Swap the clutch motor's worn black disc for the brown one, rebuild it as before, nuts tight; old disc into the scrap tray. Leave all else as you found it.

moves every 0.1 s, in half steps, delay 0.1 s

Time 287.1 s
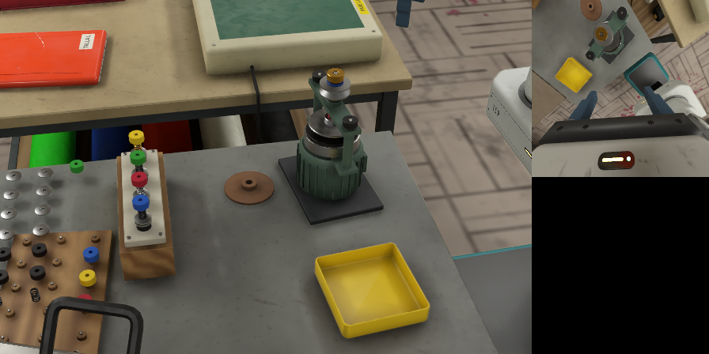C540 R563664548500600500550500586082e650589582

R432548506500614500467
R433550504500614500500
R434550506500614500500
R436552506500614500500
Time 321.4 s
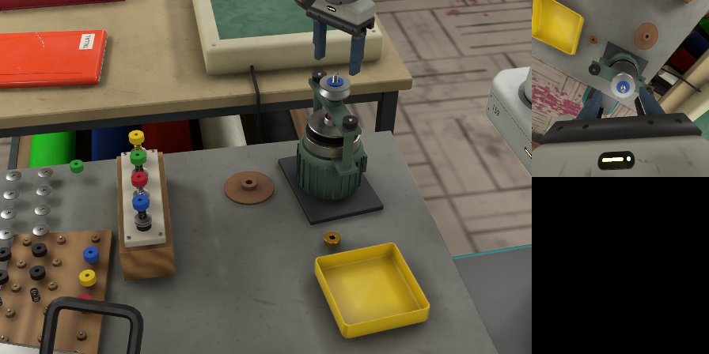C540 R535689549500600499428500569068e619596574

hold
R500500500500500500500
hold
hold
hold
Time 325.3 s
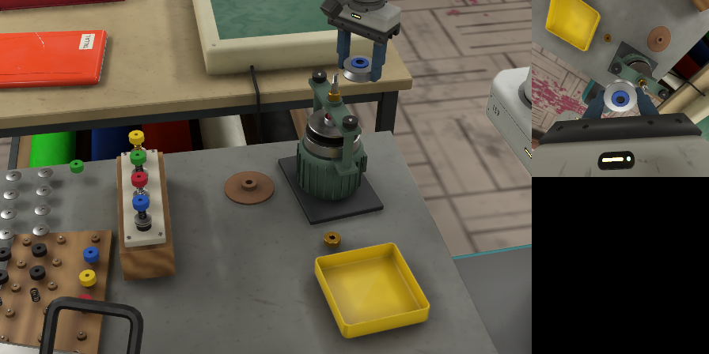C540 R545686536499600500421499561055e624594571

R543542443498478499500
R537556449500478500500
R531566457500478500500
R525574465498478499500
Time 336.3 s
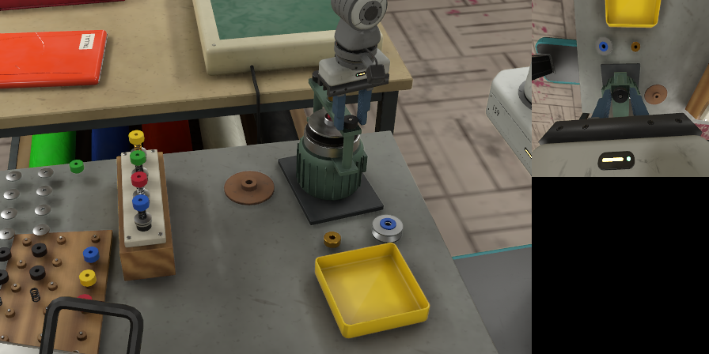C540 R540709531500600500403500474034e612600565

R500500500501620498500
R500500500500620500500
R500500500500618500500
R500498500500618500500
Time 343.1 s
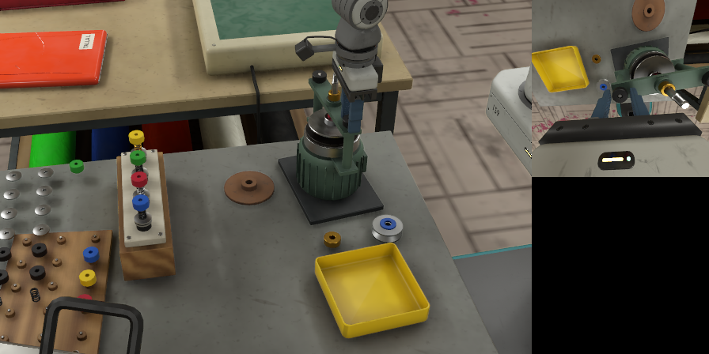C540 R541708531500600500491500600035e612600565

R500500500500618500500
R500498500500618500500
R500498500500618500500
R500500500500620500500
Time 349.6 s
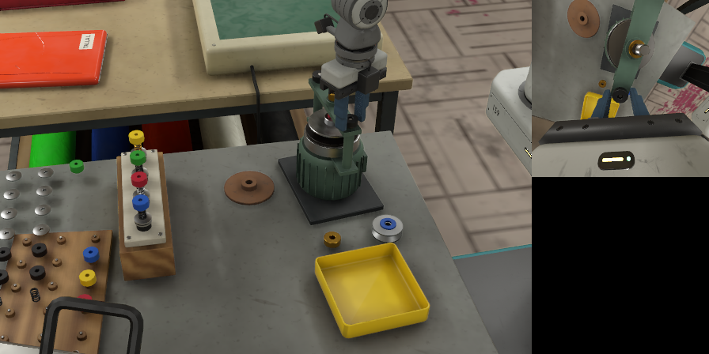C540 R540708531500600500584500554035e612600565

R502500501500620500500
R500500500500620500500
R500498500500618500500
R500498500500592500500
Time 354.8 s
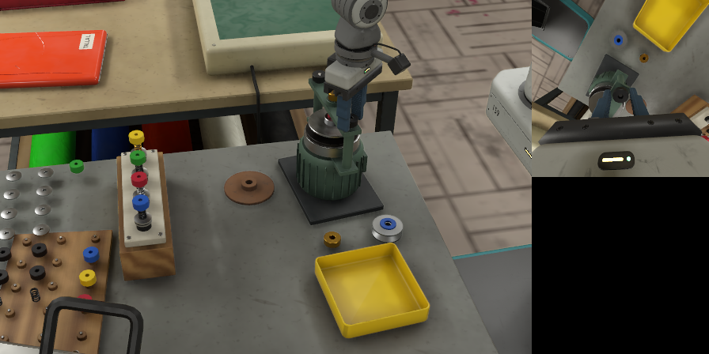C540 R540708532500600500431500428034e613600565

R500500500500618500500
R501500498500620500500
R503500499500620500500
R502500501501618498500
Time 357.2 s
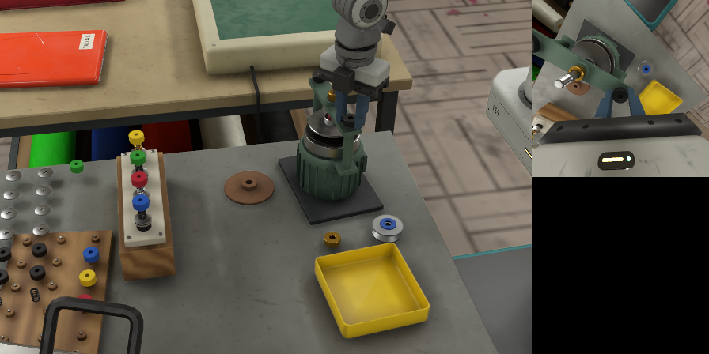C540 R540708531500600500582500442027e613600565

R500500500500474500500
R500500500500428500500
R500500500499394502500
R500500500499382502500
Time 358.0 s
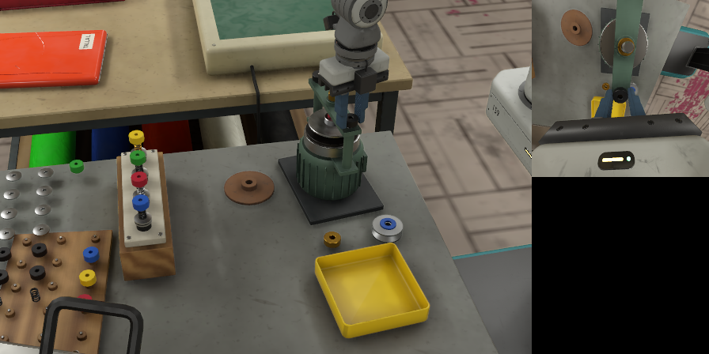C540 R540708531500600500583500556027e613600565

R500500500499380502500
R502500501499382502500
R502500501499382502500
R502500501500380500500
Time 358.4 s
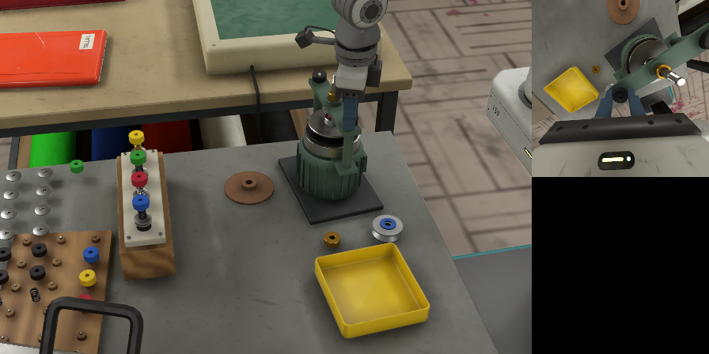C540 R540708531500600500511500599027e613600565

R502500501500380500500
R502500501498382499500
R502500501500382500500
R502500501500380500500
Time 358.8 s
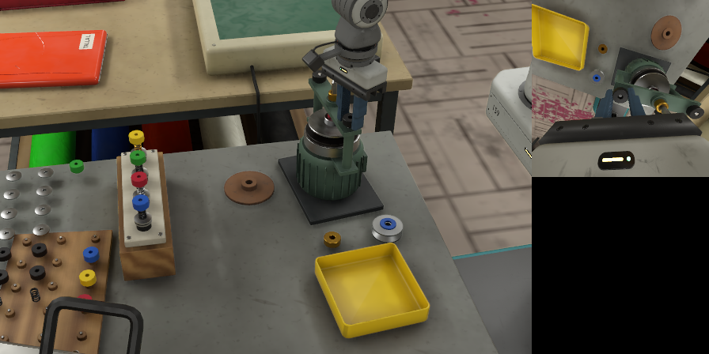C540 R540708531500600500431500572027e613600565

R502500501500380500500
R502500501500382500500
R501500503500382500500
R501500503500380500500
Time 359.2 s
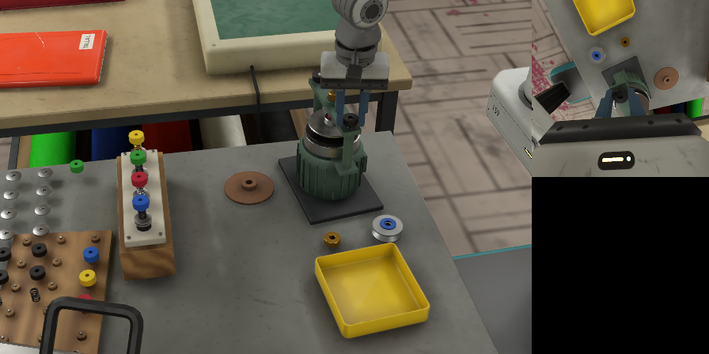C540 R540708531500600500400500493027e613600565

R501500503500380500500
R499500502500382500500
R499498502500382500500
R500494500500380500500
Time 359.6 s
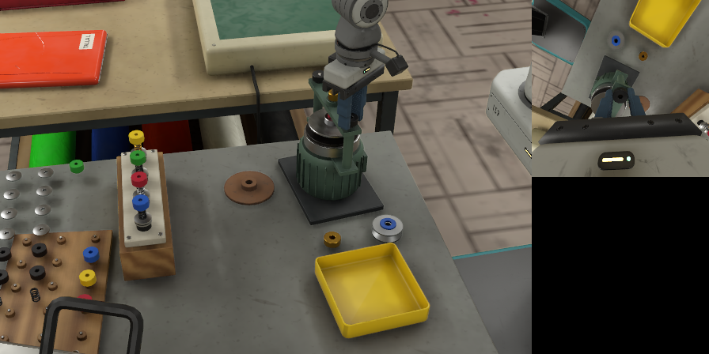C540 R540708531500600500441500419027e613600565

R500494500499406502500
R500496500499454502500
R500498500500488500500
R500500500
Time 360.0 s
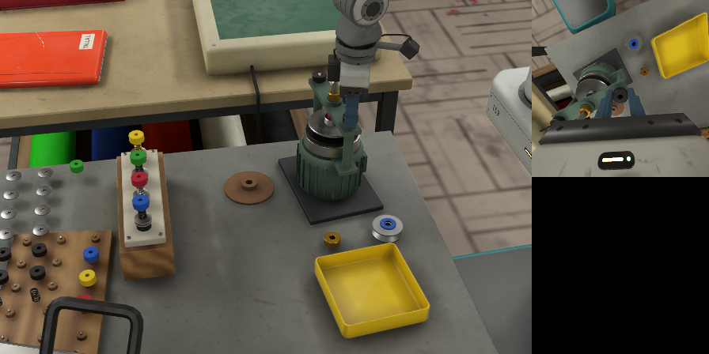C540 R540707531499600500491500400027e613599565

hold
R500492500
R500478500
R496470495500508500500
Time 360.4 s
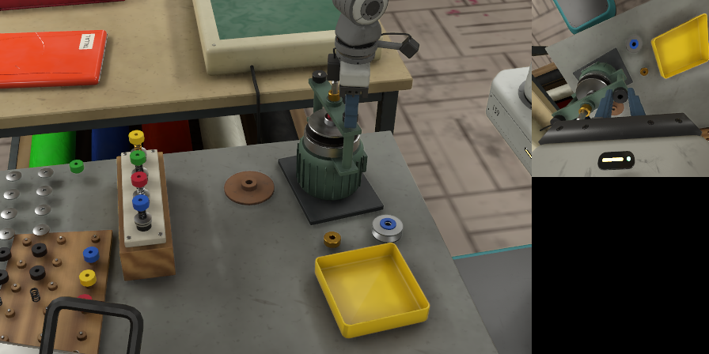C540 R540706531500600500491500400027e613599565

R488472485500520500500
R471484465500544500500
R452502444500574500500
R439522430498598499500
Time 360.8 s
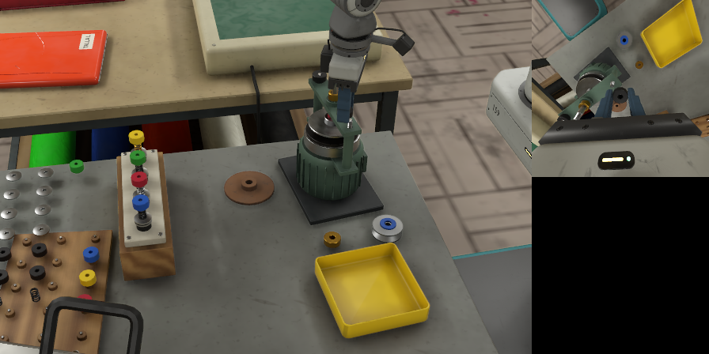C540 R536701526500600500467500405027e613600564

R434538423498608499500
R434552423500612500500
R436564427500614500500
R443576435500614500500
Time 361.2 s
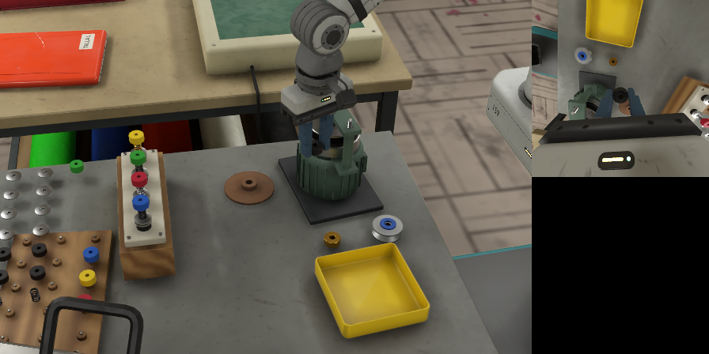C540 R522710510500600500410501457027e598611553

R451586443500614500500
R459596452499614502500
R467604463499614502500
R477608475500606500500
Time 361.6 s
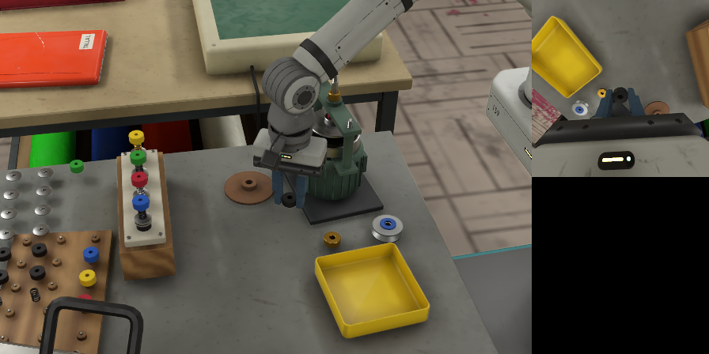C540 R512729499500600500408500538027e586628543

R484610483500592500500
R492602489500568500500
R497584496499538502500
R498562499499516502500
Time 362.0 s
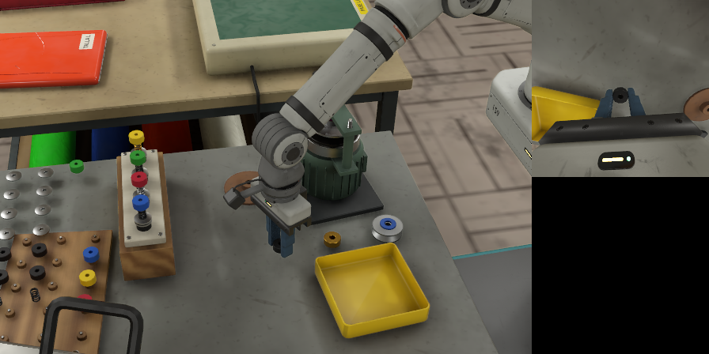C540 R510752495501600500445500583027e578643537

R500538500
R500518500
R502504501
hold
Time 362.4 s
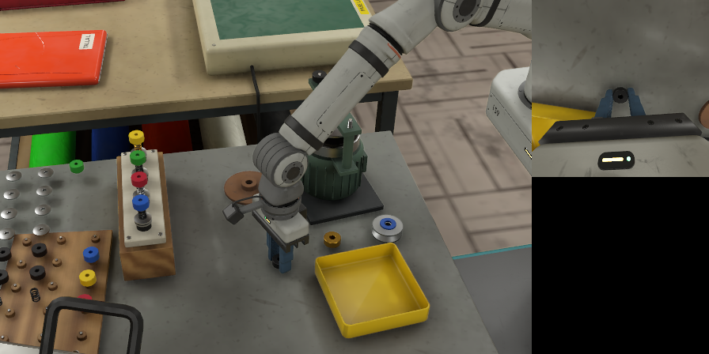C540 R509759495500600500448500585027e576648536

hold
hold
R500500500500500500510
R500498500500500500514
hold
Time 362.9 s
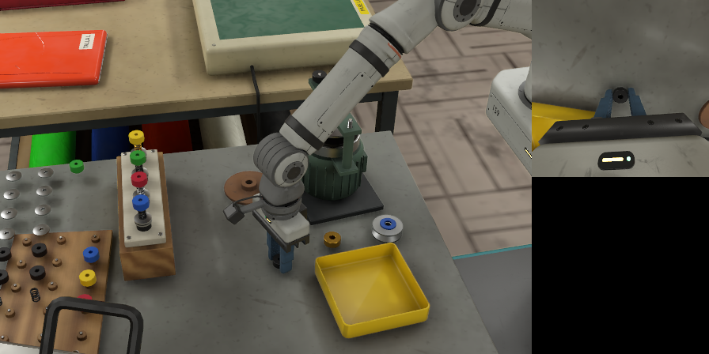C540 R510759496500600500448500585033e576648536

hold
R500498500
R500496500
R500486500
R500472500500502500500
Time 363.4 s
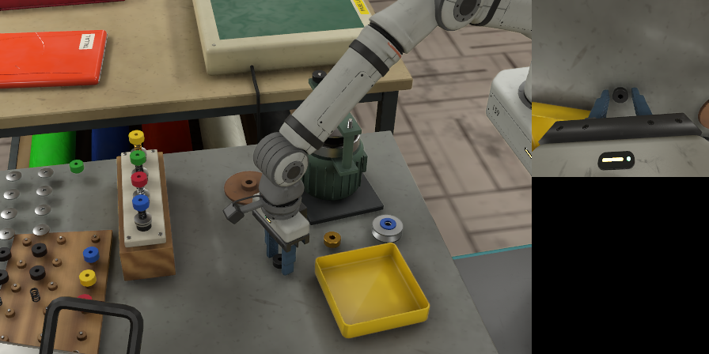C540 R509758495500600500448500585041e576647536

R499446506500510500500
R497424514500522500500
R495408531500546500500
R491406547500570500500
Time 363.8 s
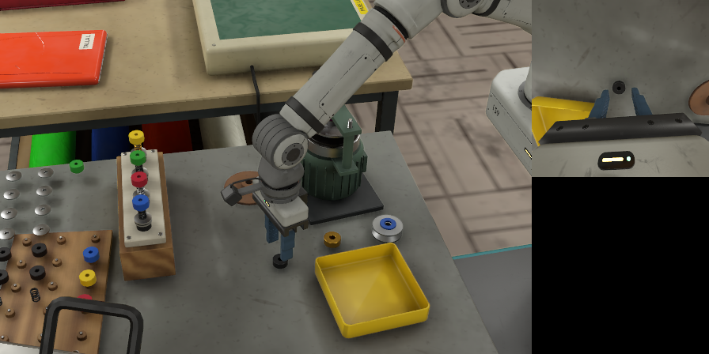C540 R509748497500600500455500589041e578641538

R491410565501590498500
R495418576501602498500
R497426584500608500500
R503432589500608500500
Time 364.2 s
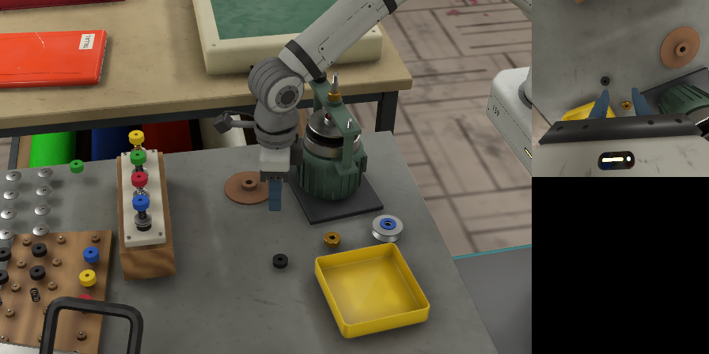C540 R507729509500600500515500599041e582629547

R509438592501608498500
R514444595501608498500
R520448596501608498500
R528450598500608500500
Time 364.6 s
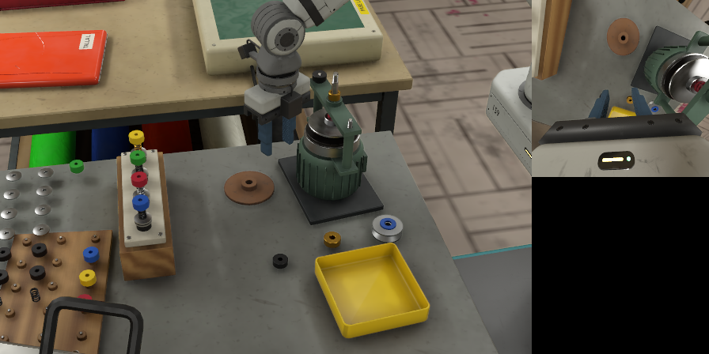C540 R509716529500600500581500558041e588617559

R536454597500608500500
R541460595501608498500
R546464594501608498500
R551470589501604498500
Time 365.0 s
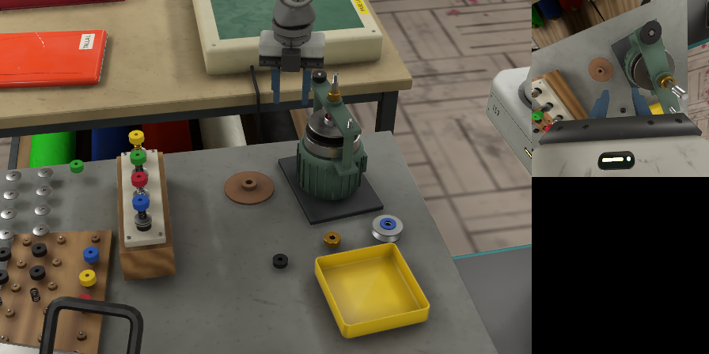C540 R516706550500600499599500483041e598607570

R553478577501590498500
R548490560501570498500
R532502539503544499500
R517510520502522501500
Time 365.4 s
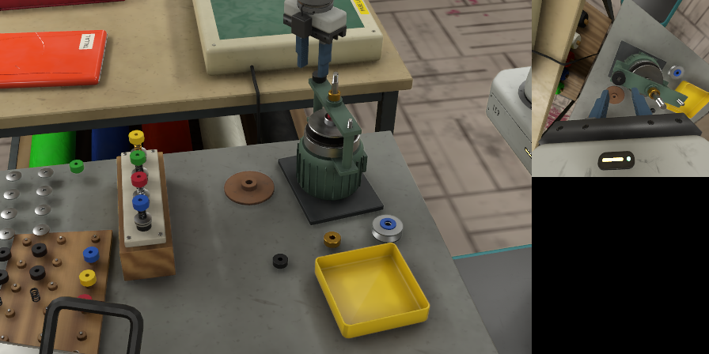C540 R527701566500600499567499426041e609600578

R506510505
R502504501
hold
hold
R500512500
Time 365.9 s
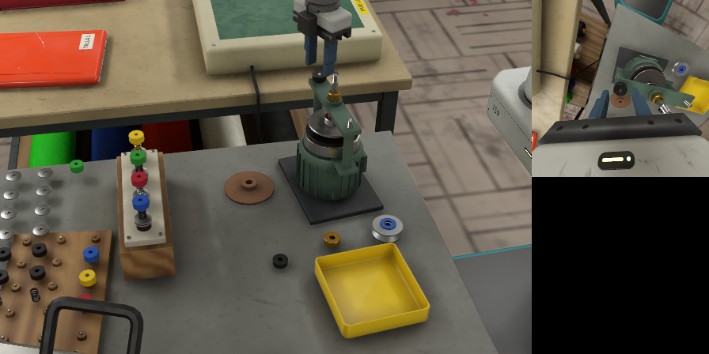C540 R529703569499600500560500420041e610599578

R502524501
R502528501
R502526501
R500516500
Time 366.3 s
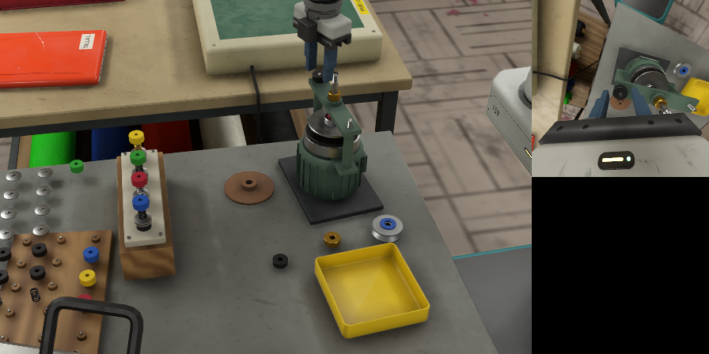C540 R529707569500600500560500420041e609600578

hold
hold
R500498500500500500460
hold
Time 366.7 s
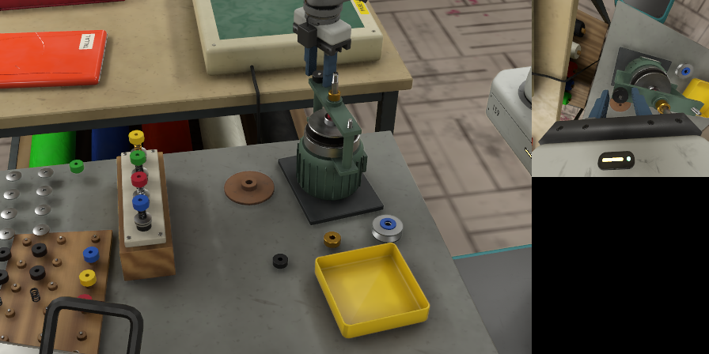C540 R529709569500600500560500420041e608600578

hold
hold
hold
hold
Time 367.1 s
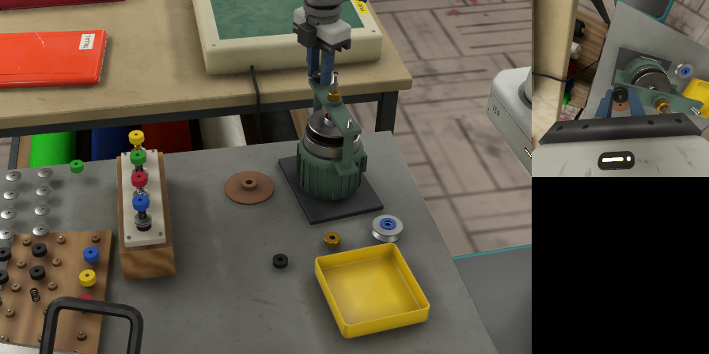C540 R529709569500600500560500420027e608600578

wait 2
R500500500500452500500
R500500500500404500500
R500500500500382500500
R500500500500380500500
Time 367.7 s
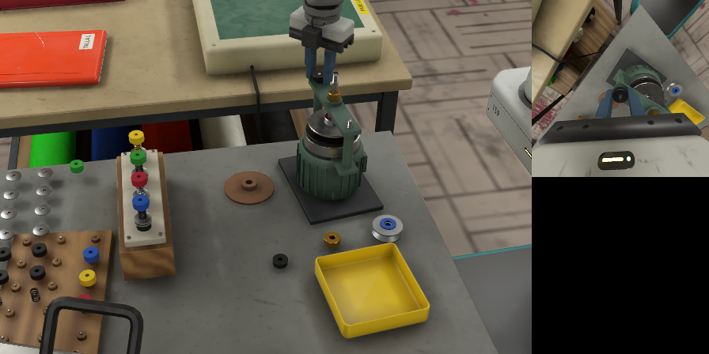C540 R529709569500600500588500453027e608600578

R500500500500380500500
R500500500500382500500
R500500500500382500500
R500500500500380500500
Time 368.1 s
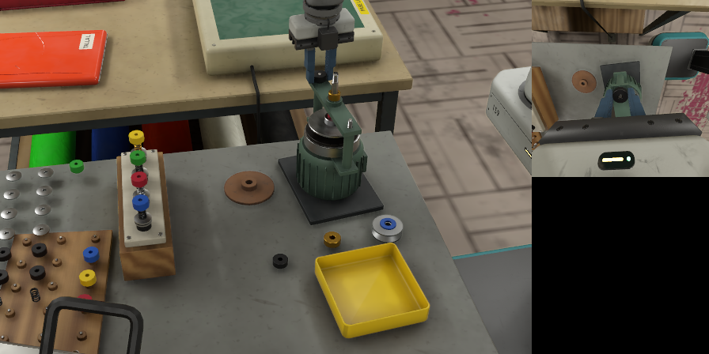C540 R529709569500600500593500538027e608600578

R500500500499380502500
R500500500499382502500
R500500500499382502500
R500500500499380502500
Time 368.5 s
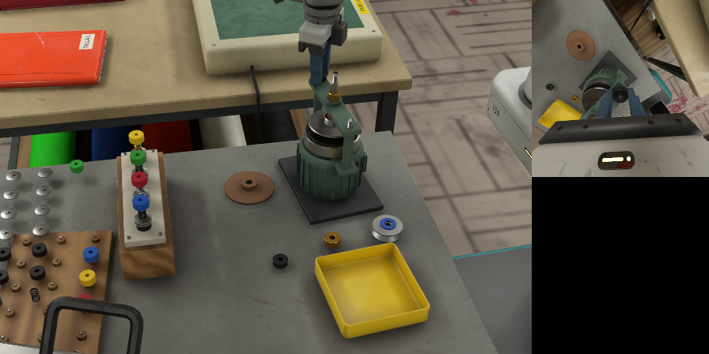C540 R529709569500600500531500595027e608600578

R500500500499380502500
R500500500499382502500
R500500500498382499500
R500500500500380500500
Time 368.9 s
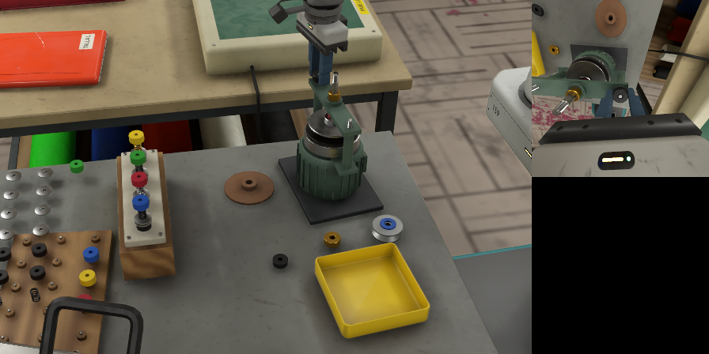C540 R529709569500600500447500585027e608600578

R500500500500380500500
R500500500500382500500
R500500500500382500500
R500500500500380500500
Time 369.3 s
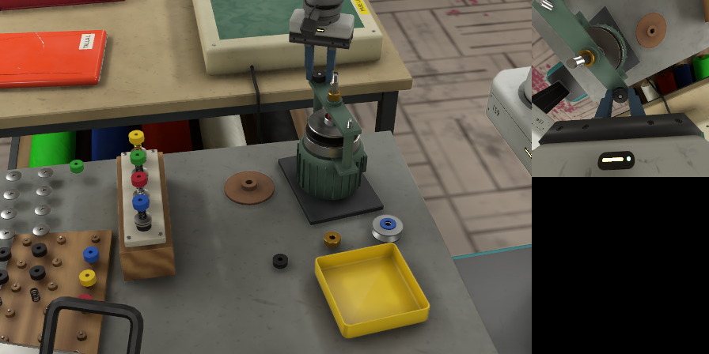C540 R529709569500600500401500514027e608600578

R500500500500380500500
R500500500500380500500
R500500500498382499500
R500500500498390499510
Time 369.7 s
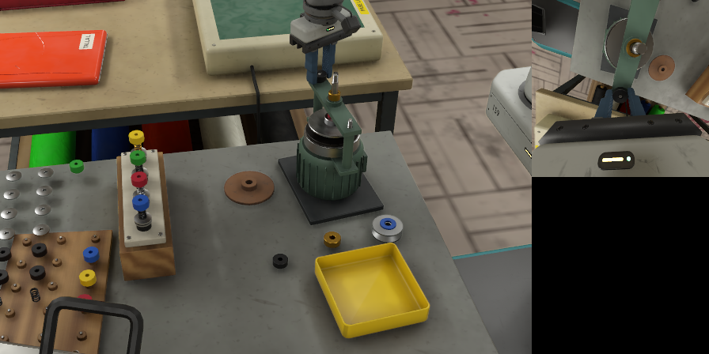C540 R529709569500600500426500432027e608600578

R500500500500430500508
R500500500499472502500
hold
R502498501500508500500
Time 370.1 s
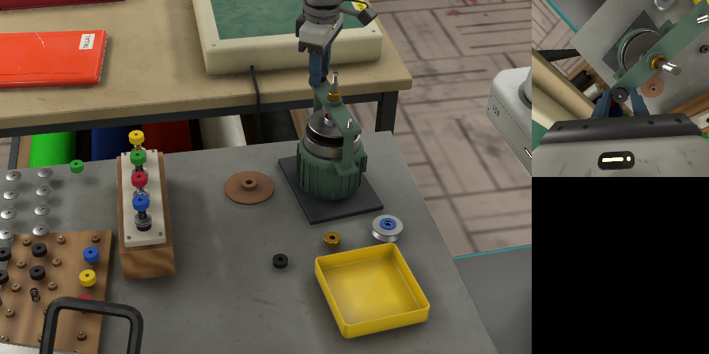C540 R529709569500600500461500408035e608600578

R500498500501550498500
R500500500500592500500
R500500500500614500500
R502500501500618500500
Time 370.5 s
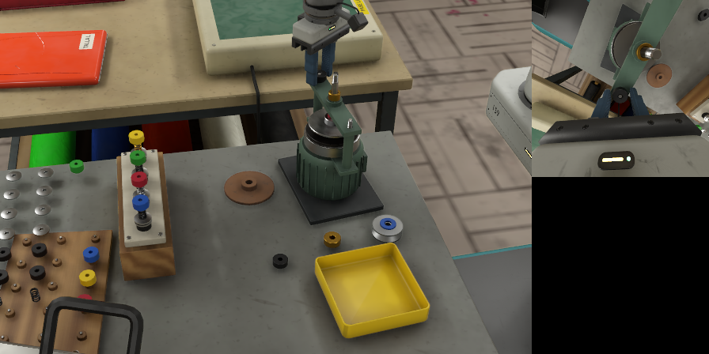C540 R529709569500600500425500434035e608600578

R500500500500620500500
R500500500500620500500
R500498500500618500500
R500500500498618499500
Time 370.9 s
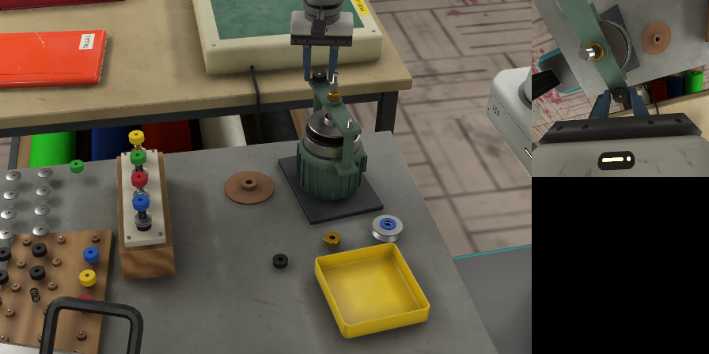C540 R529709569500600500401500516035e608600578

R500500500498620499500
R500500500501620498500
R500498500501618498500
R501500498500618500500
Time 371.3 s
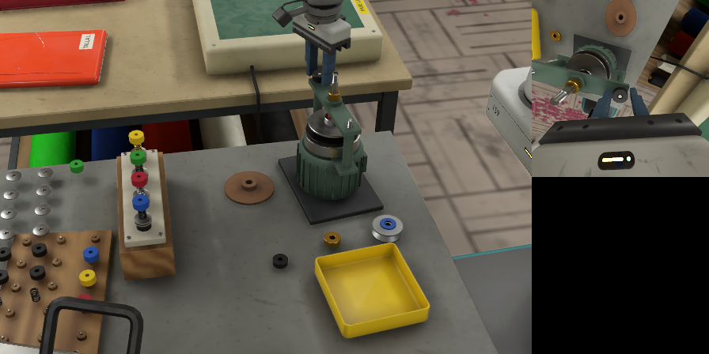C540 R529709569500600500449500586035e608600578

R500500500500620500500
R502500501500620500500
R500500500500618500500
R500500500500618500500
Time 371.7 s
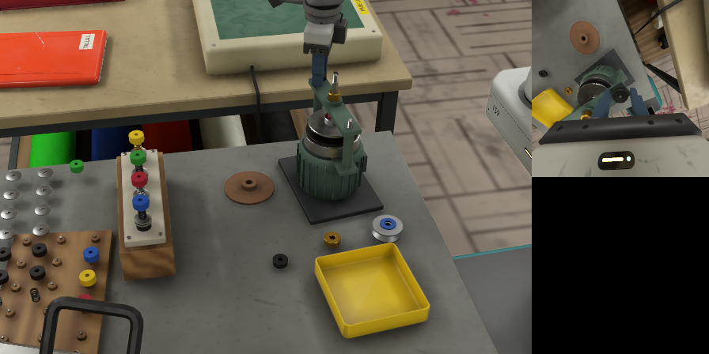C540 R529709569500600500533500594035e608600578

R500498500498618499500
R500498500498620499500
R500500500500620500500
R500500500501618498500
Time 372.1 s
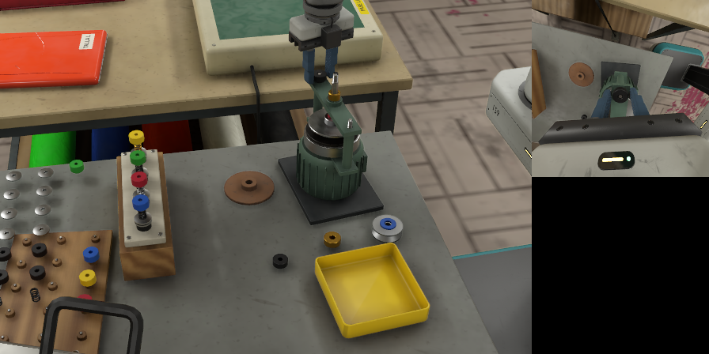C540 R529708569500600500593500535035e608600578

R500500500501618498500
R500500500500620500500
R500500500500620500500
R502498501500610500466
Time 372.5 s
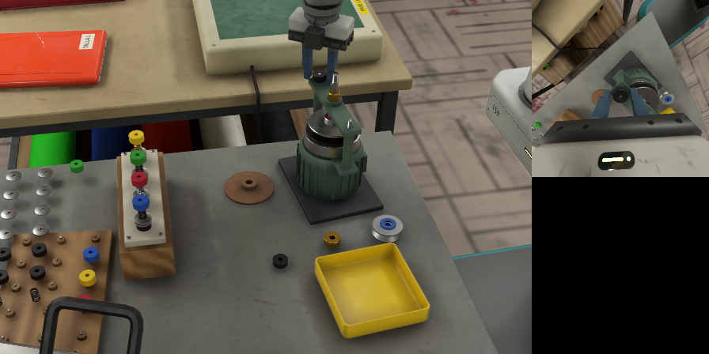C540 R529709569500600500587500451035e608600578

R500500500500570500500
R500500500
R500500500500504500500
R500500500500492500500
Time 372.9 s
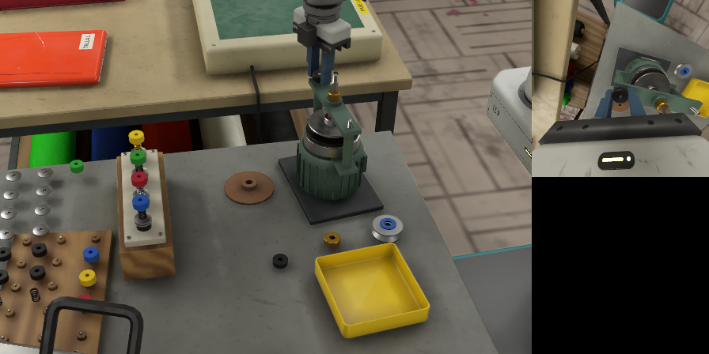C540 R529708569500600500560500420027e608600578

R500500500500452500500
R500500500500408500500
R500500500499386502500
R500500500499382502500
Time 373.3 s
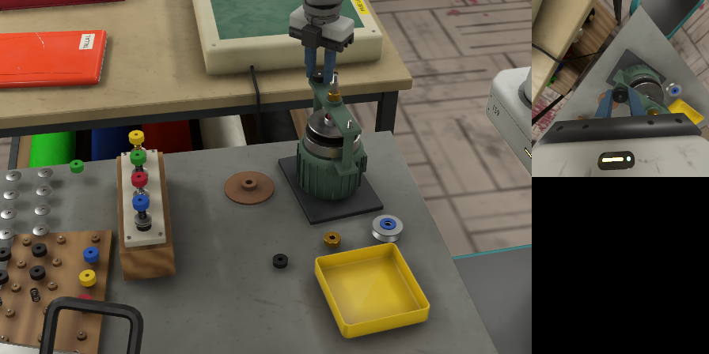C540 R529708569500600500589500453027e608600578

R500500500499380502500
R500500500499380502500
R500500500499380502500
R500500500499382502500
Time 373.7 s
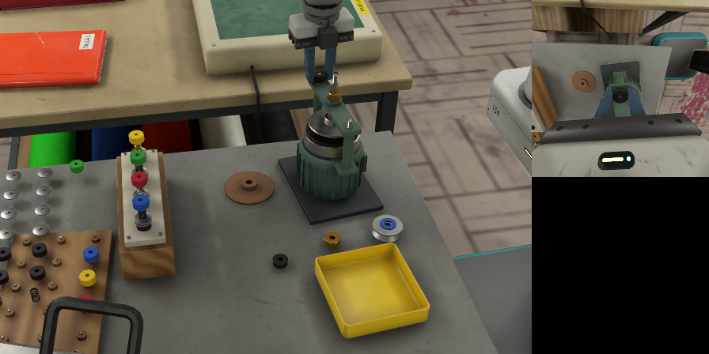C540 R529708569501600500592499538027e608600578

R500500500499382502500
R500500500499380502500
R500500500499380502500
R500500500497382501500
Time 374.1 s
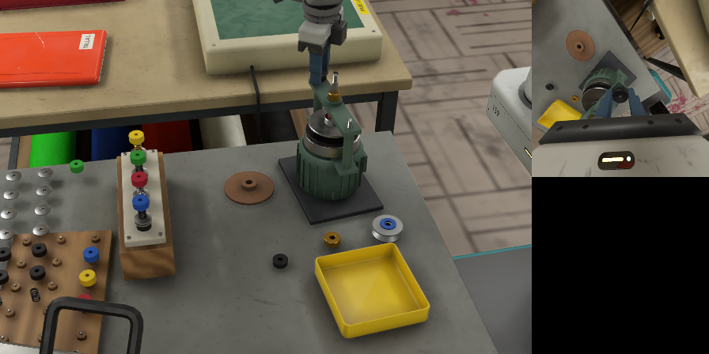C540 R529708569500600501530499595027e607600578

R500500500497382501500
R500500500497380501500
R502500501497380501500
R502500501498382499500
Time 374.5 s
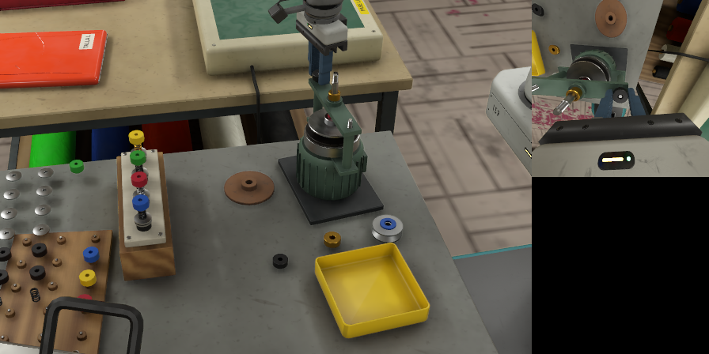C540 R529708569500600500446500584027e608600578

R502500501500382500500
R502500501500380500500
R500500500500380500500
R500500500500382500500
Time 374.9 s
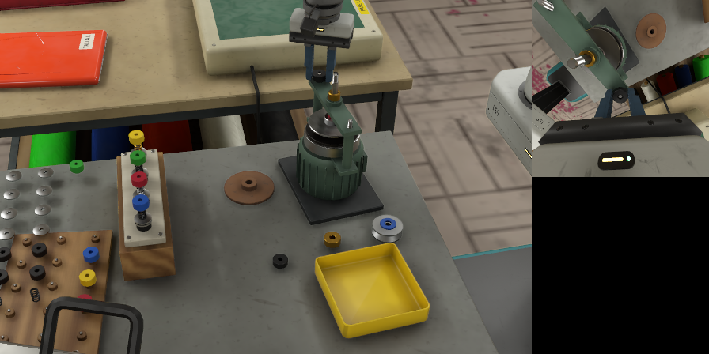C540 R529708569500600500401500513027e608600578

R500500500500382500500
R500500500500380500500
R500500500500380500500
R500500500500388500500
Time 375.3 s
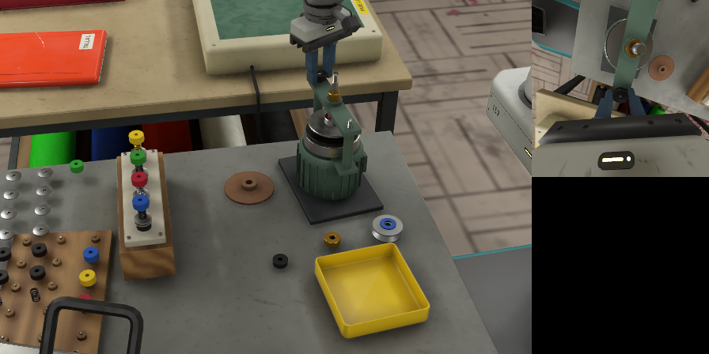C540 R529708569500600500426500433027e608600578

R500500500500430500500
R500500500500474500500
hold
hold
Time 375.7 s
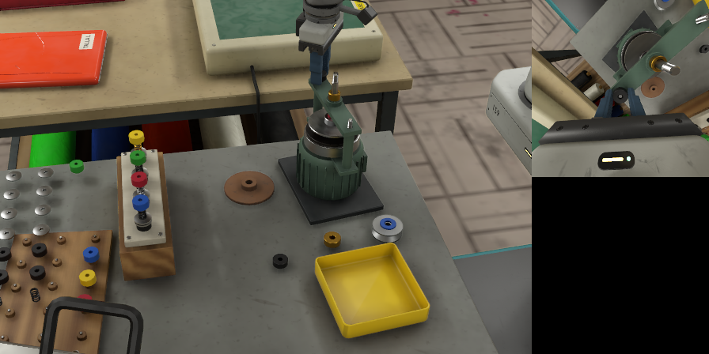C540 R529708569500600500460500408027e608600578

R500500500500500500510
R500500500500500500507
hold
hold
R500500500500508500500
